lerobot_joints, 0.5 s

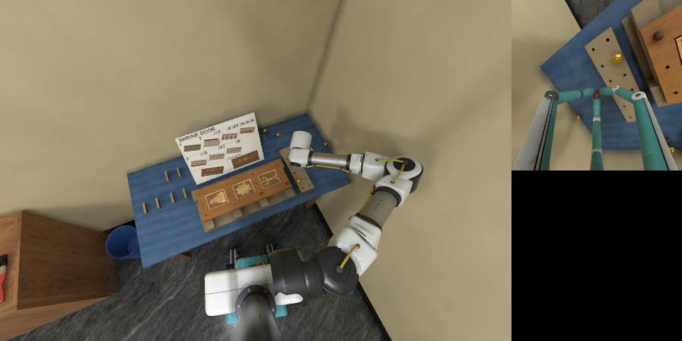R joints 89 56 -114 116 65 -83 20, 529 -356 126, 8 -32 -95, 72 68 -16, 12, tips 0 -12 200, 11 6 200, -11 6 200. Torso joints 455. Base. Camera 40 -18 1159, 43 -5 -90, -13 -99 0
{"j1.pos": 89.3, "j2.pos": 56.3, "j3.pos": -113.9, "j4.pos": 115.6, "j5.pos": 64.9, "j6.pos": -82.6, "j7.pos": 20.3, "grip.pos": 7, "thumb_x.pos": 0.0, "thumb_y.pos": -12.5, "thumb_z.pos": 199.5, "index_x.pos": 11.1, "index_y.pos": 6.2, "index_z.pos": 199.6, "middle_x.pos": -11.1, "middle_y.pos": 6.3, "middle_z.pos": 199.6, "t1.pos": 455.4, "forward.pos": 0.0, "left.pos": 0.0, "turn_left.pos": 0.0}

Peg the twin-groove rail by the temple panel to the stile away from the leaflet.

{"j1.pos": 88.1, "j2.pos": 46.6, "j3.pos": -111.9, "j4.pos": 124.6, "j5.pos": 68.3, "j6.pos": -87.0, "j7.pos": 37.1, "grip.pos": 0, "thumb_x.pos": 0.0, "thumb_y.pos": -10.7, "thumb_z.pos": 198.9, "index_x.pos": 8.5, "index_y.pos": 5.1, "index_z.pos": 198.7, "middle_x.pos": -8.2, "middle_y.pos": 4.8, "middle_z.pos": 199.0, "t1.pos": 452.3, "forward.pos": 0.0, "left.pos": 0.0, "turn_left.pos": 0.0}
